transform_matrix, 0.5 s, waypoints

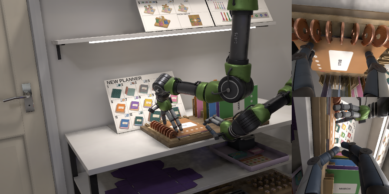R 335 196 854, 99 17 3, -6 18 98, 3, tips 0 -10 144, 12 10 146, -12 10 146. L 488 300 839, -3 -26 -97, 100 -6 -1, 126, tips 0 74 146, 12 -73 147, -12 -74 146. Base. Camera -796 1016 1295, 89 -41 -21, -43 -90 -8
right matrix: -0.161 -0.056 0.985 0.335 0.970 0.176 0.169 0.196 -0.183 0.983 0.026 0.854; gripper: 0.003; thumb: 0.000 -0.010 0.144; index: 0.012 0.010 0.146; middle: -0.012 0.010 0.146
left matrix: 0.053 0.998 -0.027 0.488 0.964 -0.058 -0.261 0.300 -0.262 -0.012 -0.965 0.839; gripper: 0.126; thumb: 0.000 0.074 0.146; index: 0.012 -0.073 0.147; middle: -0.012 -0.074 0.146
base: 0.000 0.000 0.000

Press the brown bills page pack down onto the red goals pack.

right matrix: -0.239 -0.349 0.906 0.360 0.887 0.301 0.350 0.173 -0.395 0.887 0.238 0.983; gripper: 0.006; thumb: 0.000 -0.012 0.144; index: 0.012 0.012 0.146; middle: -0.012 0.012 0.147
left matrix: 0.186 0.980 -0.077 0.486 0.946 -0.200 -0.254 0.245 -0.264 -0.025 -0.964 0.843; thumb: 0.000 0.075 0.145; index: 0.012 -0.074 0.146
